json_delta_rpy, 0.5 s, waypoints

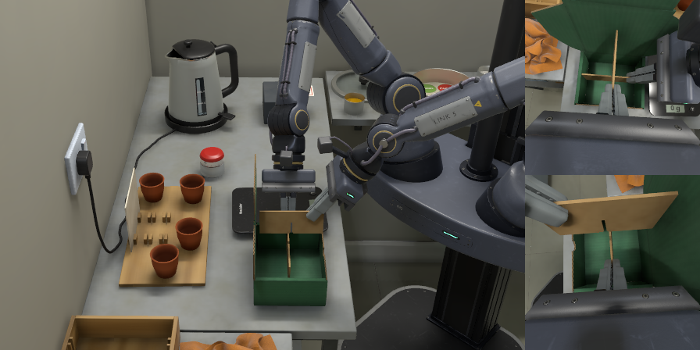R 469 -168 93, 41 40 -82, 70 -72 0, 2. L 472 -99 172, 40 -41 -82, -72 -69 0, 2. Base. Camera 1325 585 1046, -58 -56 -58, -70 72 1

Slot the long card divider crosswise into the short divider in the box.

{"right": {"position": {"x": 0.0, "y": -0.2, "z": -33.6}, "rotation": {"roll": -0.1, "pitch": 0.0, "yaw": -0.1}, "grip": 0.00}, "left": {"position": {"x": 2.8, "y": -2.5, "z": -73.7}, "rotation": {"roll": 0.0, "pitch": -0.1, "yaw": 0.0}, "grip": 0.00}}
